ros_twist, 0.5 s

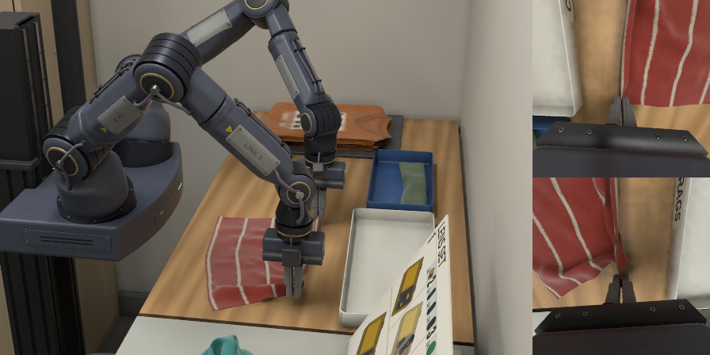R 494 -273 30, -1 0 -100, 100 1 -1, 4. L 500 61 30, -1 0 -100, -100 0 1, 2. Base. Camera 703 -1640 893, -17 90 -41, 98 18 -1

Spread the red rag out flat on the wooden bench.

right_twist: {linear: {x: 0.060, y: 0.001, z: -0.024}, angular: {x: -0.01, y: 0.00, z: 0.00}}
right_gripper: {position: 0.028}
left_twist: {linear: {x: 0.060, y: 0.001, z: -0.024}, angular: {x: -0.02, y: 0.00, z: 0.00}}
left_gripper: {position: 0.028}
cmd_vel: {linear: {x: 0.000, y: 0.000}, angular: {z: 0.000}}
